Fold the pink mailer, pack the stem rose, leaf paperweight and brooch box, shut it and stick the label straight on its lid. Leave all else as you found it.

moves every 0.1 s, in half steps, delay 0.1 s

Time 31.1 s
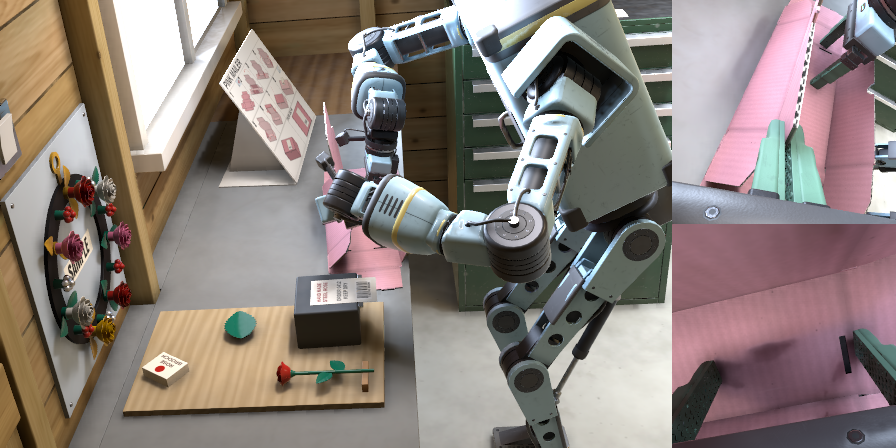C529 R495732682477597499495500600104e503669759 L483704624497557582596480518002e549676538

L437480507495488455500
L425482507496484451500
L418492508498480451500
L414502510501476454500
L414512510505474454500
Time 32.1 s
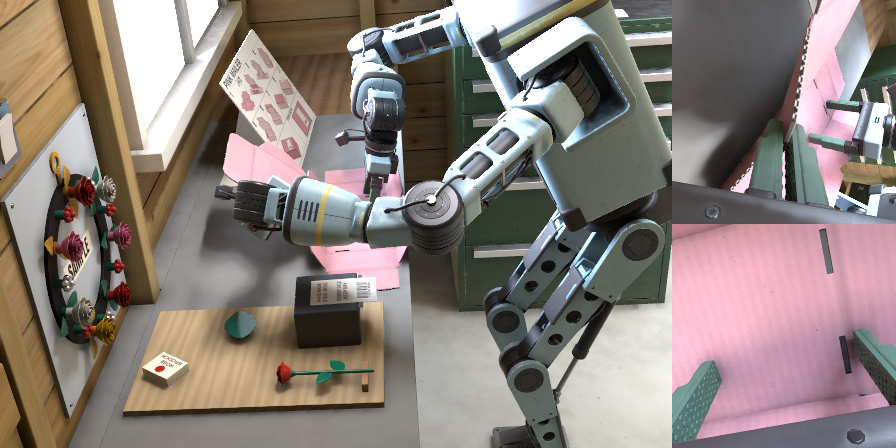C529 R495732682477597499497500600104e503669759 L453703625511554584558428538019e521676560

hold
hold
L494490481500496498500
L493476455498496498500
L498478445491486491500
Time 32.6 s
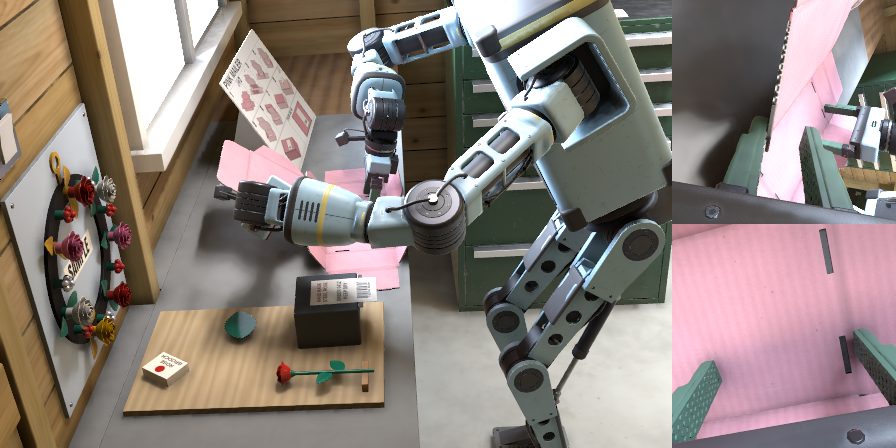C529 R495732682477597499497500600104e503669759 L452700621509553584556428540026e522674558

L508494453480472482500
L515510461471462474500
L518520470467454470500
L519526478463452469500
L520530480461454471474e515468474
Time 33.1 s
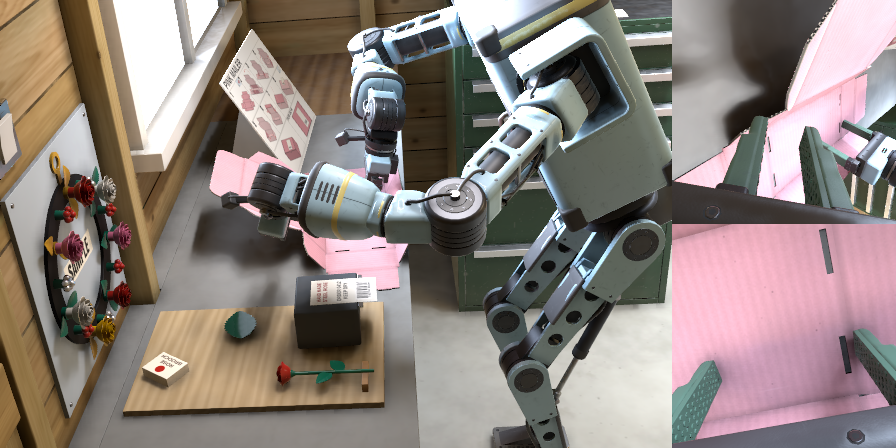C529 R495732682477597499497500600104e503669759 L456703611496574568519434573026e530668547

L515538490456460483500
L512550499448472494500
L507554509448484500500
L503552510449490504500
L501536508465496506500
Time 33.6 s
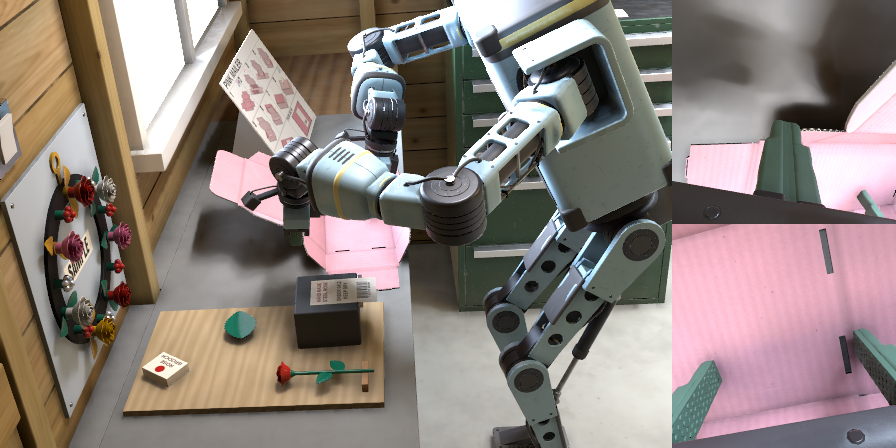C529 R495732682477597499497500600104e503669759 L460715611489596526496473596000e526664549

hold
L498504500498500500500
hold
hold
L495514509
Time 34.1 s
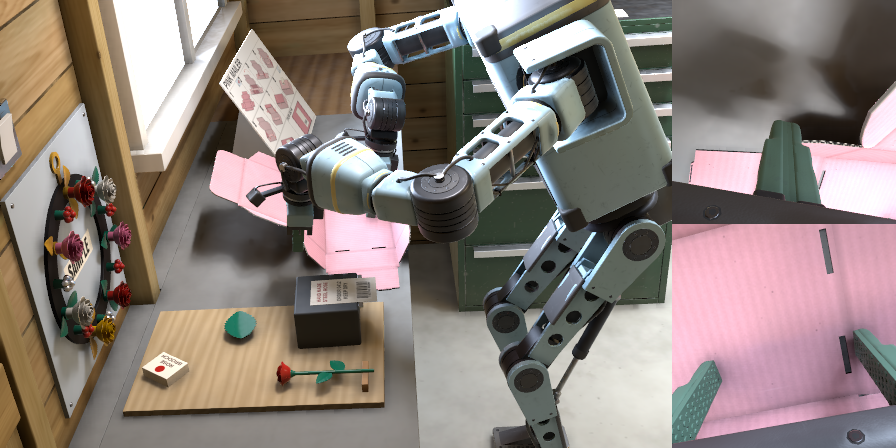C529 R495732682477597499497500600104e503669759 L460717612487597520496479598000e525664550

L489530523
L486540531
L486540533
L508524519
L538502501500502498500e514494482
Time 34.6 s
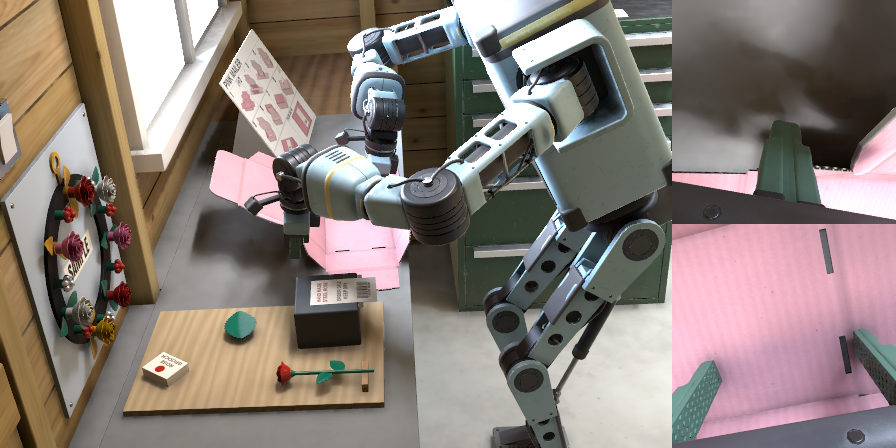C529 R495732682477597499497500600104e503669759 L458725618487597520496479598000e522668555

L560480503497502496500e517484474
L576468523495502493500e508484485
L568468552488500497500
L546472574483498506500
L518484583480498516500
